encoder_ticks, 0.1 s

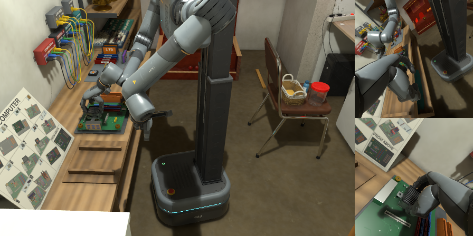R joints 24 9 -65 87 -13 -85 87, 489 52 69, 1 0 -100, 96 -26 1, 49, tips 16 14 123, 27 80 125, 6 80 124, -14 43 56. L joints 9 114 -49 122 147 -44 -110, 287 381 157, 0 0 -100, 1 100 0, 16, tips 17 -24 108, 26 -69 109, 6 -44 75, -13 -40 66. Torso joints 763. Base. Camera 366 1248 872, -18 -78 -60, -97 23 0
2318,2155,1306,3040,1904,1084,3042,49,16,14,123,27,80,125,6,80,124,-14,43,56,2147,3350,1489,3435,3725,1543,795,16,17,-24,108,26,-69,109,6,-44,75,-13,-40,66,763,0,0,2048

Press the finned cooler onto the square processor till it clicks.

2316,2153,1303,3031,1901,1092,3046,35,22,60,107,25,54,119,6,56,117,-13,43,56,2147,3350,1489,3435,3725,1542,795,16,17,-24,108,26,-69,109,6,-44,74,-13,-40,66,763,0,0,2048
